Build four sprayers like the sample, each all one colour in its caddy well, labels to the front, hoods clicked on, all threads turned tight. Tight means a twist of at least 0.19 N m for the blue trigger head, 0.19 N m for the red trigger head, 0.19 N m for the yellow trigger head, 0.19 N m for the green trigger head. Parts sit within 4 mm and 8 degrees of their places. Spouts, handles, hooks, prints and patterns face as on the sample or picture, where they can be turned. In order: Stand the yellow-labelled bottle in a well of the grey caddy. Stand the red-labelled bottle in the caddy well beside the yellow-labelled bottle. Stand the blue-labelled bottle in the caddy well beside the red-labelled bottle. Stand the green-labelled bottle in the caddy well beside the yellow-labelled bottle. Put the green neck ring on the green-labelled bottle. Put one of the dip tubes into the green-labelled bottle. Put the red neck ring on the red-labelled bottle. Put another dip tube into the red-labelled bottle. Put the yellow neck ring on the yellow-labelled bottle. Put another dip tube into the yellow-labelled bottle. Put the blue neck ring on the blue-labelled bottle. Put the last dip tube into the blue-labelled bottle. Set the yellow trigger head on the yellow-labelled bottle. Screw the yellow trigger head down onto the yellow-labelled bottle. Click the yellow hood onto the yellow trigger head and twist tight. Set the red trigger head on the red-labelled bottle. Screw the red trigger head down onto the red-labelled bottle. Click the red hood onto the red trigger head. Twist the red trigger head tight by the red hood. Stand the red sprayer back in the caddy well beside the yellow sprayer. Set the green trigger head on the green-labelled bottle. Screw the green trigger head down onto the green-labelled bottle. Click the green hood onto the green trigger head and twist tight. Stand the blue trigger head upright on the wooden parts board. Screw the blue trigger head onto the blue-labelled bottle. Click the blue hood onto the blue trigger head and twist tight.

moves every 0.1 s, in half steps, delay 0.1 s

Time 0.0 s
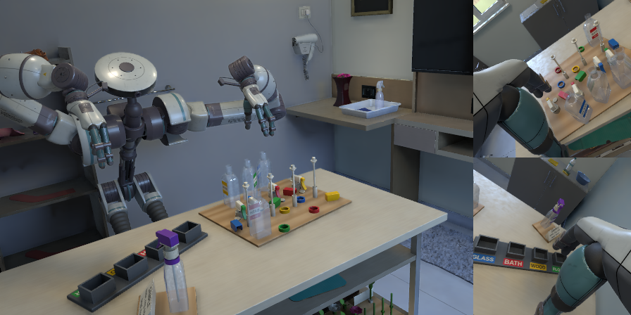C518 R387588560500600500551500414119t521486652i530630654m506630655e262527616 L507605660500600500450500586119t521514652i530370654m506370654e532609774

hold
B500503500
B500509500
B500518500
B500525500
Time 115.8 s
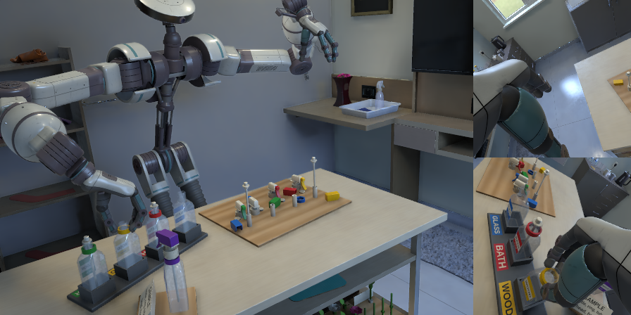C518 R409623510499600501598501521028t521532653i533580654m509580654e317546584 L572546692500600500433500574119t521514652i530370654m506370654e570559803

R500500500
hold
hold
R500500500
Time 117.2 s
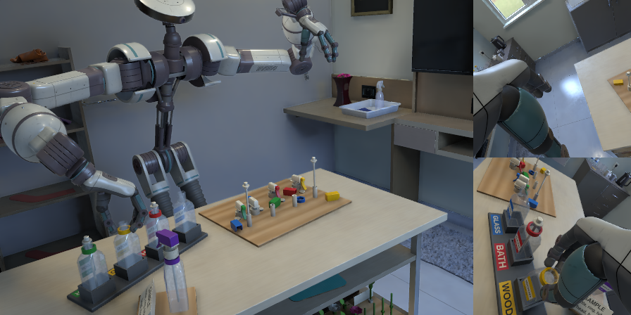C518 R409623510499600500598501521032t521530654i534582655m509582654e317546584 L572546692500600500433500574119t521514652i530370654m506370654e570559803

R504446502t500497500
R510452508i500504500
R529472521
R555490535500502500500
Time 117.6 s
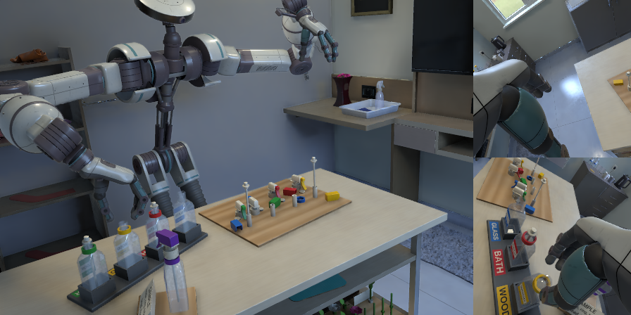C518 R410613511499600500598501521042t521526654i534589655m509589654e316545585 L572546692500600500433500574119t521514652i530370654m506370654e570559803

R581500552500504500500
R594500564e512494492
R602498573500504498500e520492487
R606496575500504498500e528494483
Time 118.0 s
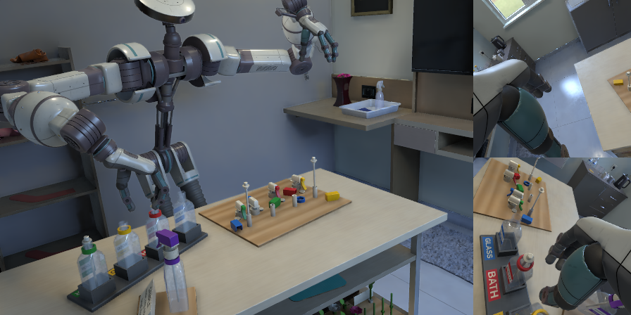C518 R425612521498600500598502520043t521526654i534589655m509589654e318544584 L572546692500600500433500574119t521514652i530370654m506370654e570559802

R608500575502504498500e537498479
R608502575502504498500e545498475
R608504575500504498500e547498475
R608500575e553496473
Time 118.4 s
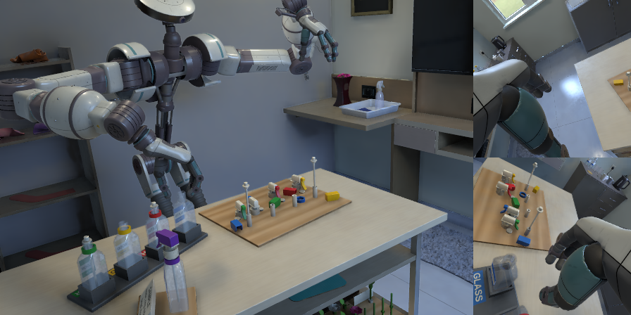C518 R448612537499600501599501516043t521526654i534589655m509589654e326543579 L572546692500600500433500574119t521514652i530370654m506370654e570558803

R606500575500504498500e557492473
R606502575e565494472
R608498575500504498500e573492472
R606500575500504498500e583492472
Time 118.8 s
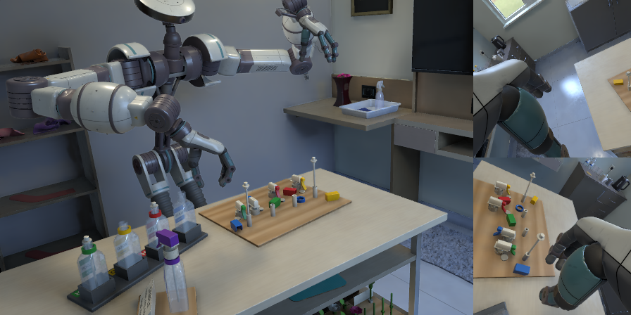C518 R470612552499600501599501514043t521526654i534589655m509589654e338542573 L572546692500600500433500574119t522514652i530370654m506370654e570559802

R606500575e587490474
R608500573500504498500e593490476
R608502575500504498500e595490480
R608500575498504498500e600488485
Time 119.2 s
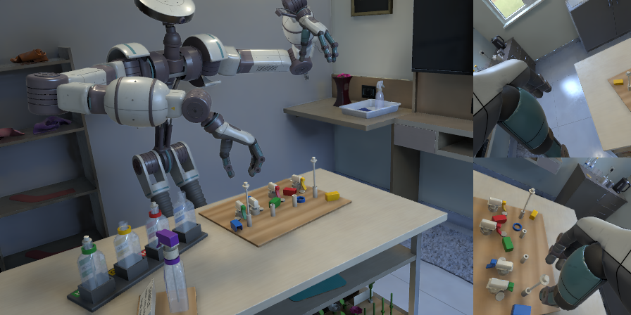C518 R493612568499600502599501511043t521526654i534589655m509589654e357540568 L572546692500600500433500574119t522514652i530370654m506370654e570559802

R606502575498504498500e606490489
R606502575500504498500e610492493
R608502575500504498500e614494499
R608502575e614496503
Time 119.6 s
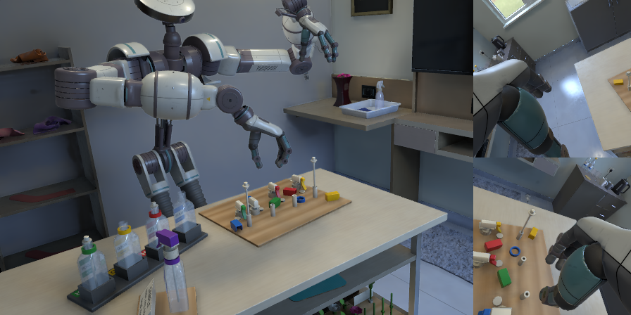C518 R515612583499600501600500508043t521526654i534589655m509589654e380537565 L572546692500600500433500574119t521514652i530370654m506370654e570558803

R608502573498504498500e614496509
R604506573e614500515
R598502566498504498500e606500521
R585504558500504498500e591502522
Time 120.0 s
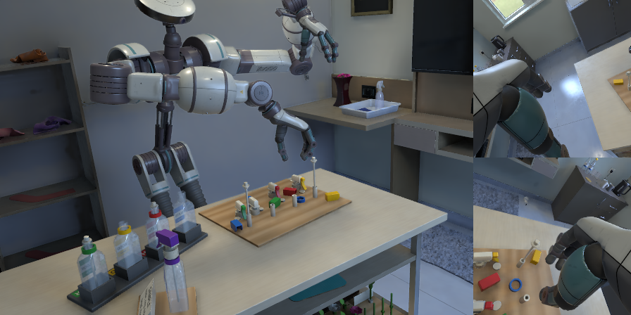C518 R538613599499600501600501506043t521526654i534589655m509589654e404537567 L572546692500600500433500574119t521514652i530370654m506370654e570559802

R565506546e570504520
R545506531500502498500
R524504515
hold
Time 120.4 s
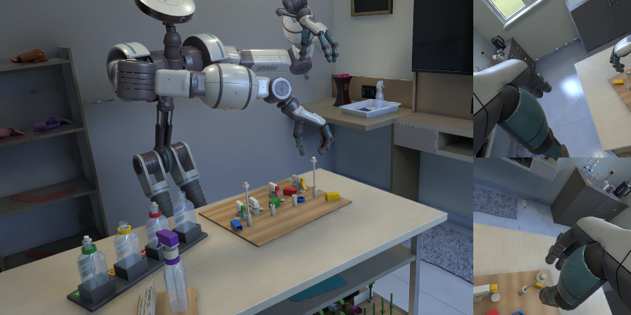C518 R553614609500600501600500504043t521526654i534589655m509589654e421537572 L572546692500600500433500574119t521514652i530370654m506370654e570558803

hold
hold
R496516502t501505499i500498500m500498500
R496530504t501508499i500495500m500495500
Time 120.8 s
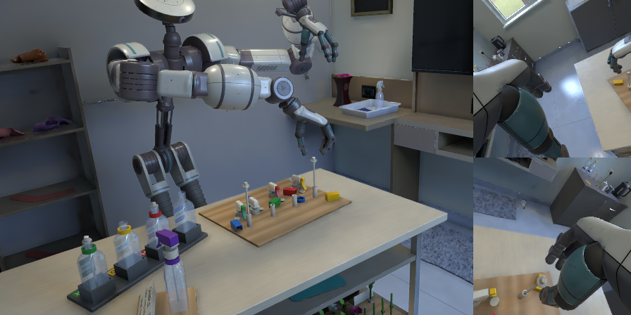C518 R553614610500600501600500504043t521526654i534589655m509589654e421538572 L572546692500600500433500574119t521514652i530370654m506370654e570558803

R496536502i500495500m500495500
R498530500498498498500t500504500i500495500m500495500
R498522500t500503500i500495500m500495500
R498514500i500495500m500495500
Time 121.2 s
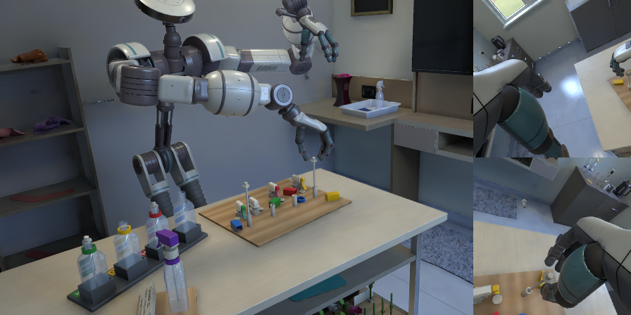C518 R553621610501600501600499504030t522534653i534584655m509583654e421541572 L572546692500600500433500574119t521514652i530370654m506370654e570558803

R500504500t500503500i500495500m500495500
Rt499503500i500495500m500495500
Rt499503500i500495500m500495500
Rt500504500i500495500m500495500
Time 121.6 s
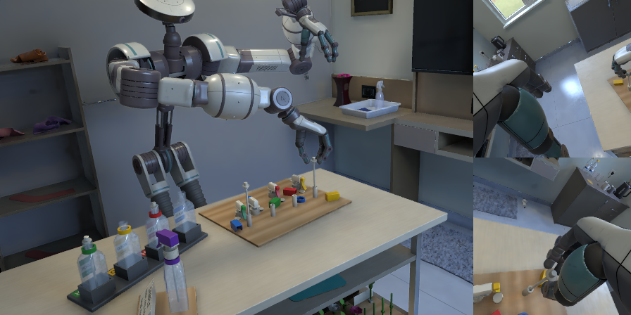C518 R553623610501600500600499504020t522537653i534577655m509577655e421543572 L572546692500600500433500574119t521514652i530370654m506370654e570558803

Rt500504500i500494500m500495500
Rt500501500i500499500m500499500
Rt501504499i499498499m500499499
Rt501506498m500498498
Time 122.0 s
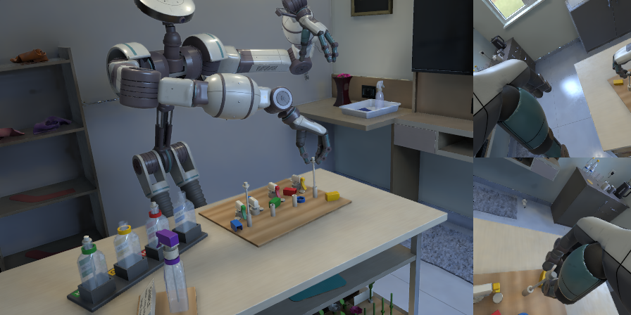C518 R553622610501600500600499504016t521538654i534573655m509573655e421543572 L572546692500600500433500574119t521514652i530370654m506370654e570558803

R500496500t501508498i499496498m500496498
R500474500t500506499i500496499e500478500
R500448500e496464500
R500420500e494454500
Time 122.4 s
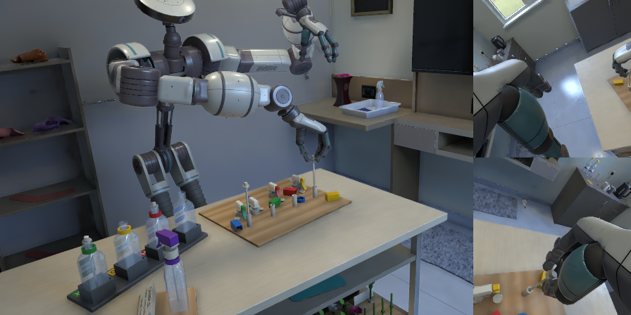C518 R553619610501600500600499504014t521539653i534573655m509573654e421541572 L572546692500600500433500574119t521514652i530370654m506370654e570559803

R496406498m499497499e488452500
R482404488e472452495
R463410473t501506498e452454491
R433426454t501507498e420470482
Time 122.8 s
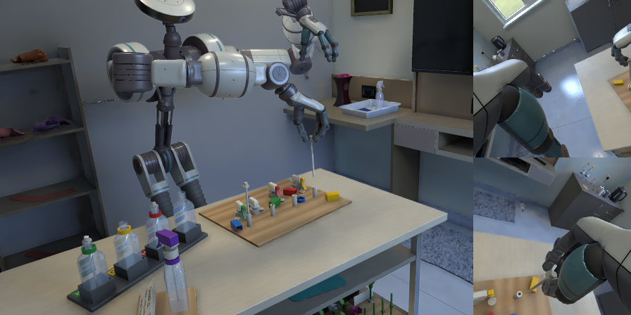C518 R550600609501600500600499505013t521539653i534572655m509573654e418531571 L572546692500600500433500574119t521514652i530370654m506370654e570558803

R414432438e400474481
R398446427e388482483
R394454425e382492487
R392470425e380504491
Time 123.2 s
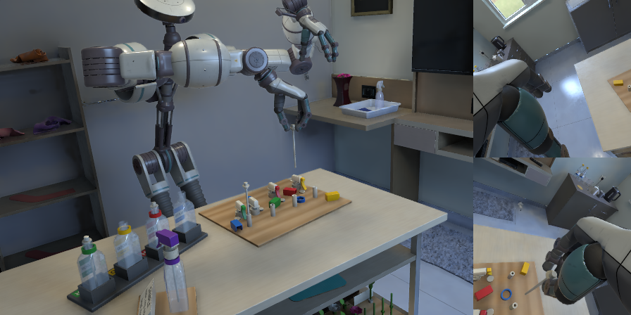C518 R532587596502600500600498504013t521539653i534573655m509573654e398525568 L572546692500600500433500574119t521514652i530370654m506370654e570558803

R394474423e382506497
R392480423e384510503
R390482421502502502500e384512509
R388484421e392516513
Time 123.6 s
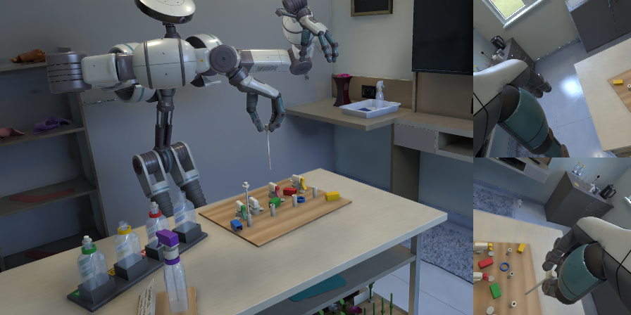C518 R510581580502600500600498504013t521539653i534573655m509573654e373527567 L572546692500600500433500574119t521514652i530370654m506370654e570559803

R388490421e396518517
R390494421e399520521
R390490421e405516526
R388496421e411520528
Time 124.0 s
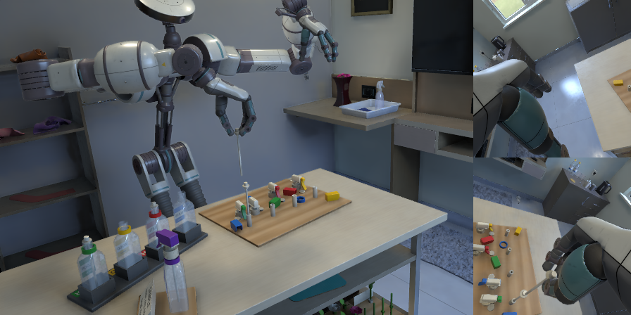C518 R486579564502600501600498504013t521539653i534573655m509573654e350530570 L572546692500600500433500574119t521514652i530370654m506370654e570559803

R388498421e417518530
R390498421e427516530
R390500421e433516530
R390500423e439512530
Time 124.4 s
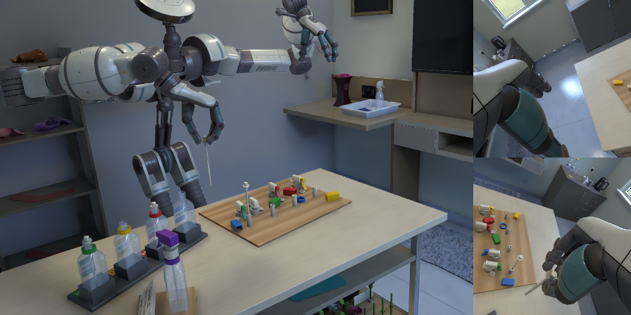C518 R463578548502600501600498504013t521539653i534573655m509573654e332534577 L572546692500600500433500574119t521514652i530370654m506370654e570559803

R392502423
R390504423
R388506421
R390506421
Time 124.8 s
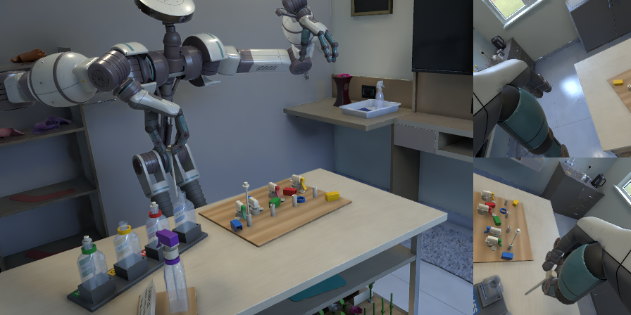C518 R440579532502600501600498504013t521539653i534573655m509573654e319537583 L572546692500600500433500574119t521514652i530370654m506370654e570558803

R394506423
R402510432
R413510440
R433512452
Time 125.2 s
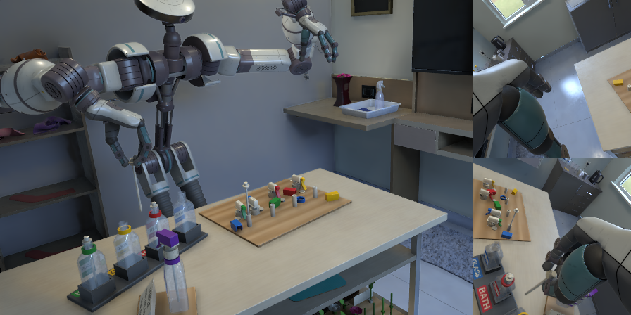C518 R418580517502600501600498504013t521539653i534573655m509573654e313540588 L572546692500600500433500574119t521514652i530370654m506370654e570558803

R453510465
R476506481
Rt499504499i499497499m500498500
hold
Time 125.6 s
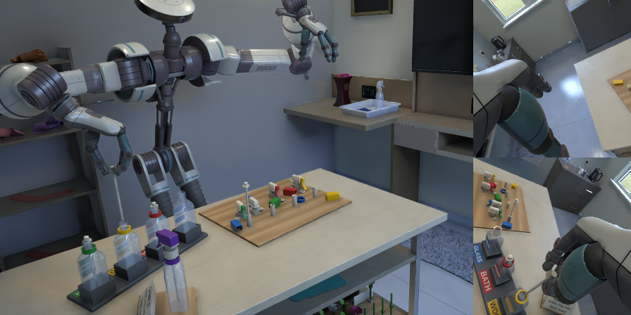C518 R409582510502600501600498504013t521539653i534573655m509573654e311541589 L572546692500600500433500574119t521514652i530370654m506370654e570558803

hold
Rt501504499
hold
R498502500
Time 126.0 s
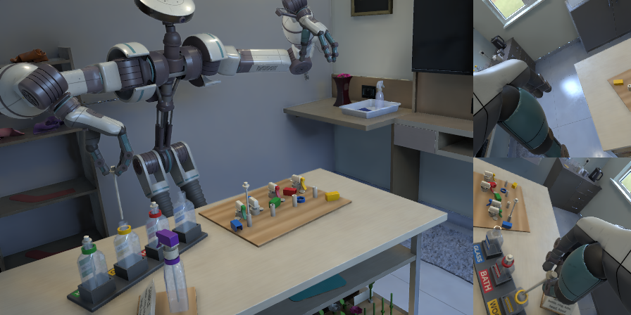C518 R410582510502600500600498504014t520539653i534572655m509573655e311541589 L572546692500600500433500574119t521514652i530370654m506370654e570558803

R498506500500500502500
R498510500
R500512500
R498512500
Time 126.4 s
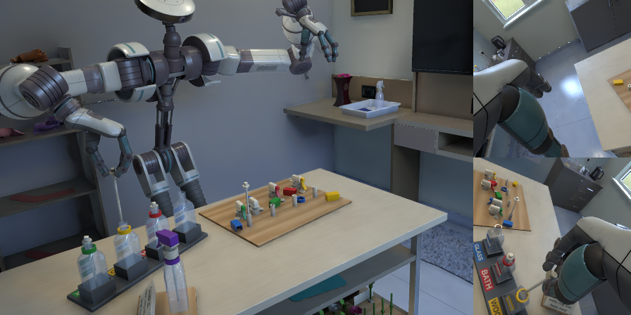C518 R409583510501600500600499504014t521539653i534572655m509573655e311541589 L572546692500600500433500574119t521514652i530370654m506370654e570558803

R498510500
R500498500t501505499m500497499
hold
hold
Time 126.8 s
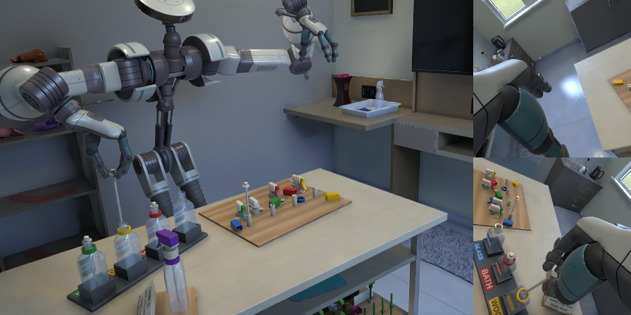C518 R409584510501600500600499504014t521539653i534572655m509573655e311541589 L572546692500600500433500574119t521514652i530370654m506370654e570558803

hold
hold
hold
R500496500m500498499
R500492500
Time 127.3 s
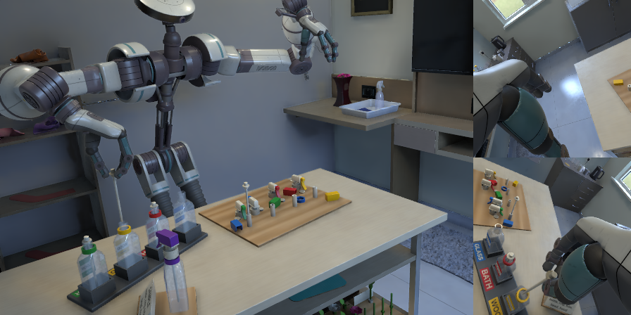C518 R409584510501600500600499504014t521539653i534572655m509572655e311541589 L572546692500600500433500574119t521514652i530370654m506370654e570558803

R500488500
R500490500
R500494500
hold
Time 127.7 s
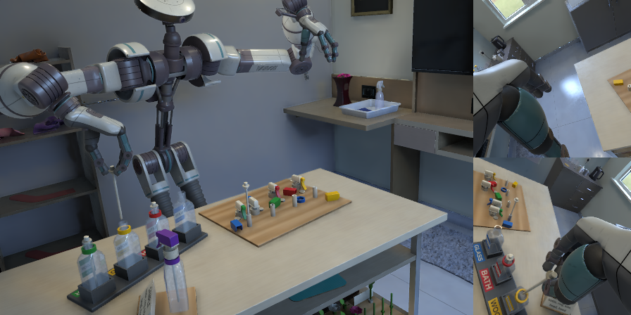C518 R409582510501600500600499504014t521539653i534572655m509573655e311541589 L572546692500600500433500574119t521514652i530370654m506370654e570558803

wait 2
R498502500
R494504502
R492508502
R492508502
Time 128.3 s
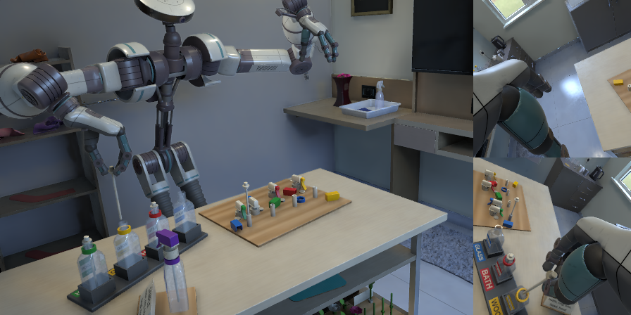C518 R408582511501600500600499504014t521539653i534572655m509573655e311541589 L572546692500600500433500574119t521514652i530370654m506370654e570558803

R494508502
R496510502
R498512500
R500500500
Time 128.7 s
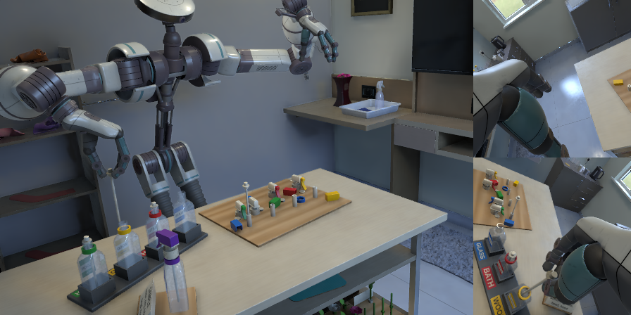C518 R407584511501600500600499504013t521539653i534572655m509572655e310541590 L572546692500600500433500574119t521514652i530370654m506370654e570558803

hold
hold
Rm500497499
hold
hold
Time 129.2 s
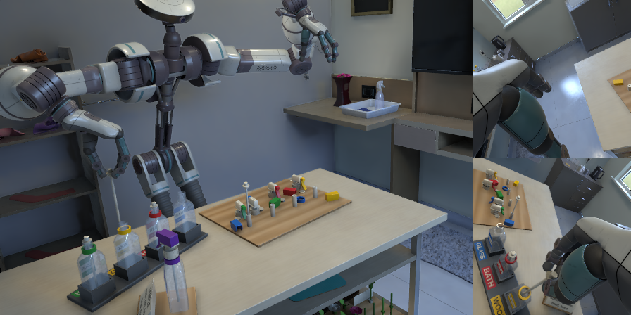C518 R407584511501600500600499504014t521539653i534572655m509572655e310541590 L572546692500600500433500574119t521514652i530370654m506370654e570558803

R500496500
R500492500
R500490500
R500490500
hold
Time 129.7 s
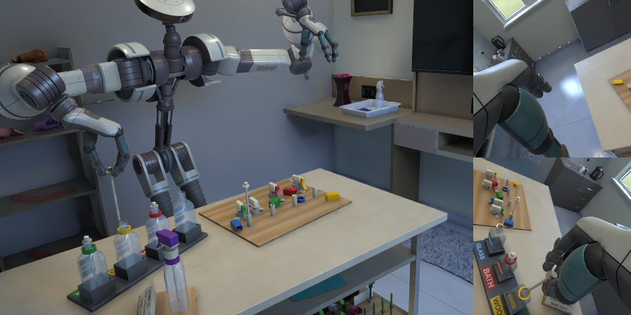C518 R407582511501600500600499504014t521539653i534572655m509572655e310541590 L572546692500600500433500574119t521514652i530370654m506370654e570558803

hold
hold
R506500496
R512500494
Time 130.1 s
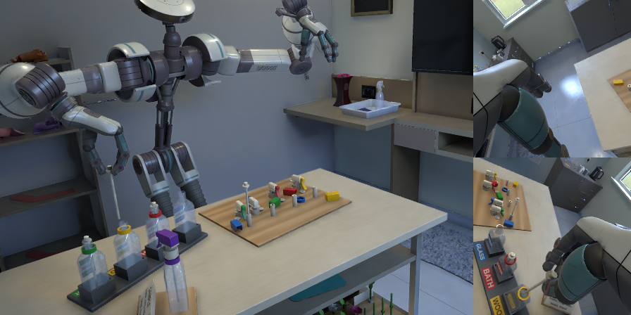C518 R407582511501600500600499504014t521539653i534572655m509572655e310541590 L572546692500600500433500574119t521514652i530370654m506370654e570558803

R516502494500500498500
R516502494
hold
hold
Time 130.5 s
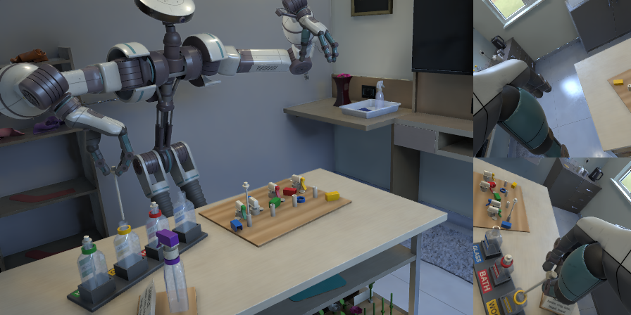C518 R411582510502600500600498504014t521539653i534572655m509572655e312541588 L572546692500600500433500574119t521514652i530370654m506370654e570558803

hold
hold
hold
R502504500
R502510500500500502500
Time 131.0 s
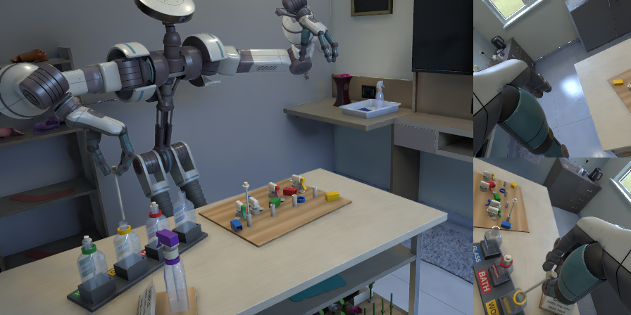C518 R410582510502600500600498504014t521539653i534572655m509572655e312541588 L572546692500600500433500574119t521514652i530370654m506370654e570558803

R500512500
R500512500
R500512500
R500512500
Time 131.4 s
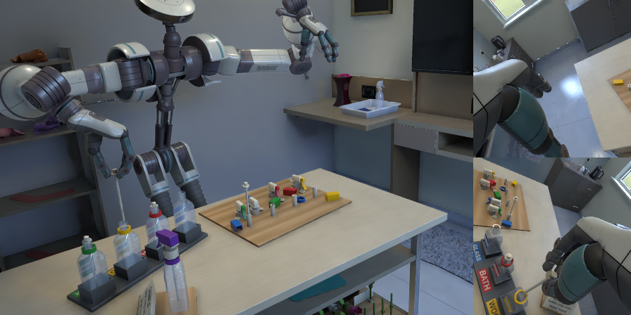C518 R411584510501600500600499504014t521539653i534572655m509572655e312541588 L572546692500600500433500574119t521514652i530370654m506370654e570558803

R500512500
R500512500
R500512500
R500512500
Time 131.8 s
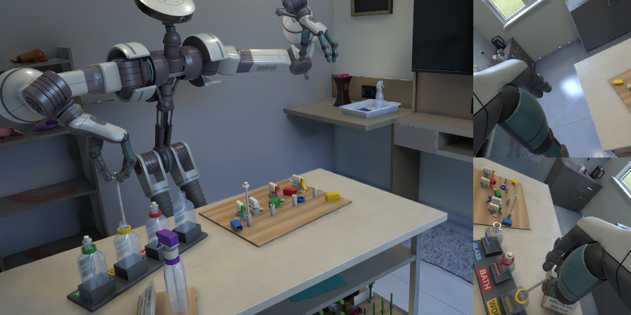C518 R411587510501600500600499503014t521539653i534572655m509572655e312542588 L572546692500600500433500574119t521514652i530370654m506370654e570558803

R500512500
R500510500
R500506500
hold
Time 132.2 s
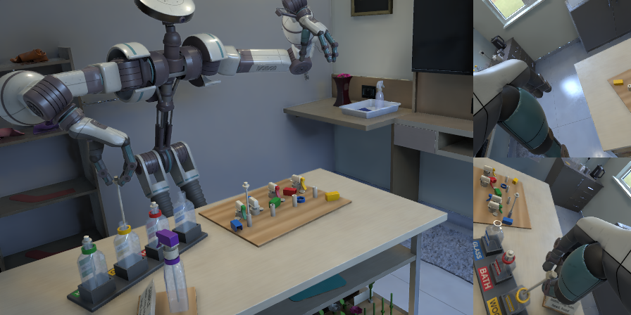C518 R411589510501600500600499503014t521539653i534572655m509572655e312542588 L572546692500600500433500574119t521514652i530370654m506370654e570558803

hold
R500502502
R500510500
R502520500500500498500
R500532500
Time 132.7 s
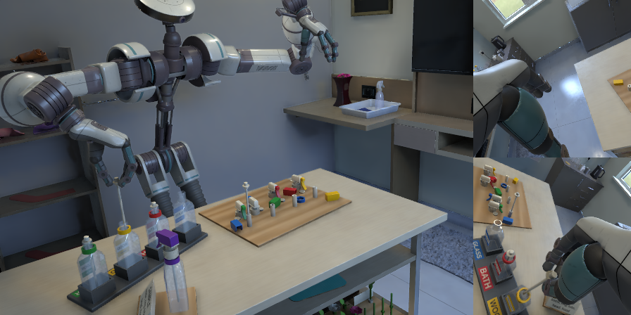C518 R411590510501600500600499503014t521539653i534572655m509572655e312542588 L572546692500600500433500574119t521514652i530370654m506370654e570558803

R496544502
R496568502
R496588502
R494586502
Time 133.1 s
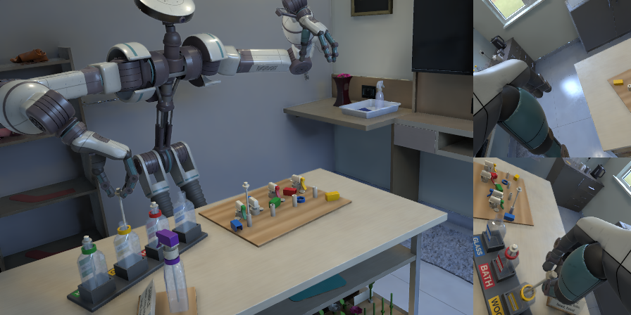C518 R410599510502600500600498503014t521539653i534572655m509572655e311544589 L572546692500600500433500574119t521514652i530370654m506370654e570558803

R494568502
R496548502t501507498m500497498
R498534502
R500516500
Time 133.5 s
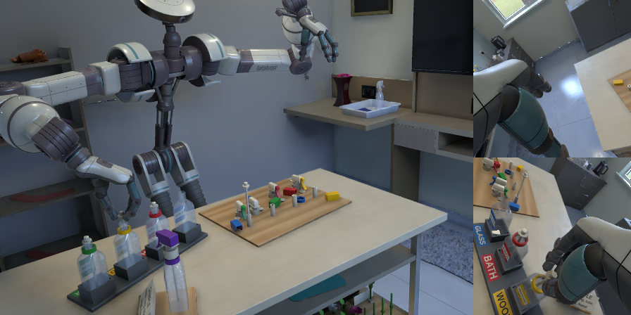C518 R409615510501600500600499503013t521539653i534572655m509572655e311546589 L572546692500600500433500574119t521514652i530370654m506370654e570558803

R500506500t500506499
hold
hold
Rt500505499i499498499
